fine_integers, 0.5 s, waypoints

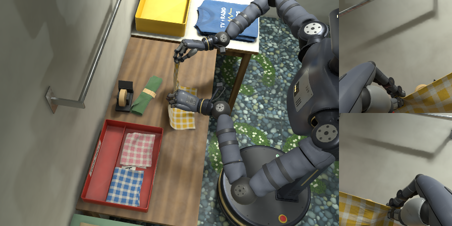R 588 -240 989, 59 48 -65, 75 -3 66, 0, tips 14 39 126, 24 49 125, 8 51 127, -10 43 56, -22 42 51. L 596 -24 990, 62 -31 -72, -75 2 -66, 0, tips 14 -38 125, 24 -47 125, 7 -50 126, -10 -43 56, -22 -42 51. Base. Camera 556 765 2099, 3 -54 -84, -99 -11 3
58819,-23952,98923,17591,20792,12355,0,1365,3944,12590,2424,4886,12529,801,5116,12701,-979,4339,5569,-2185,4191,5113,59560,-2406,99036,-17509,20191,-10018,0,1406,-3778,12518,2431,-4731,12476,746,-4996,12629,-1013,-4337,5582,-2189,-4172,5111,0,0,0

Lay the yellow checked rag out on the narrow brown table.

63096,-23950,92963,17529,20731,12385,0,1575,5728,12015,2227,4395,12356,607,4278,12294,-990,4364,5552,-2137,4164,5132,63879,-2463,93105,-17417,20121,-10106,0,1645,-5416,11961,2206,-4185,12261,583,-4198,12204,-1029,-4366,5561,-2120,-4091,5187,-5,0,0
